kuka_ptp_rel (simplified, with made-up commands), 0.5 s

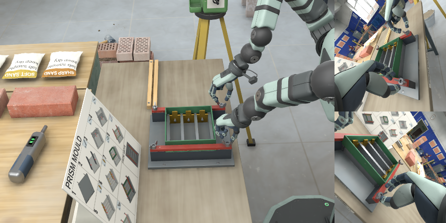R joints 144 10 39 130 40 14 15, 449 -98 106, -1 0 -100, 100 2 -1, 22, tips 13 22 105, 20 57 105, 5 57 105, -8 34 55. L joints 143 30 28 128 14 5 -47, 446 110 108, 0 -1 -100, -74 67 0, 21, tips 13 -23 104, 20 -57 105, 5 -56 105, -8 -34 55. Torso joints 721. Base. Camera 581 1163 1065, 4 -78 -63, -100 -1 -5

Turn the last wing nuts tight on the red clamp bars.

R: PTP_REL {A1 0.40, A2 11.99, A3 -17.03, A4 -6.77, A5 -36.66, A6 -17.51, A7 -64.84}
R: GRIP(21.9)
L: PTP_REL {A1 1.14, A2 -23.97, A3 10.72, A4 1.70, A5 29.01, A6 3.69, A7 72.98}
L: GRIP(21.3)
SET_torso({t1 0.9})
